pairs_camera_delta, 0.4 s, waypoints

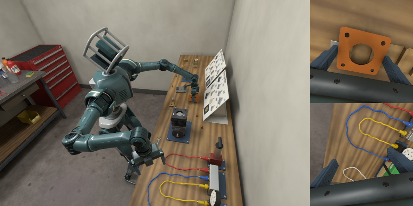R -17 291 728, 20 78 59, 93 -34 13, 110. L 372 -55 1536, 9 77 63, 26 -63 73, 100. Base. Camera 992, -9 -77 -63

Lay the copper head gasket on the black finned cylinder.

R: position x=+0 y=+0 z=+0 | L: position x=-11 y=-31 z=-45 rotation rx=+0.0 ry=+0.0 rz=-0.1 grip=-2 | base forward=+0 left=+0 turn_left=+0.0
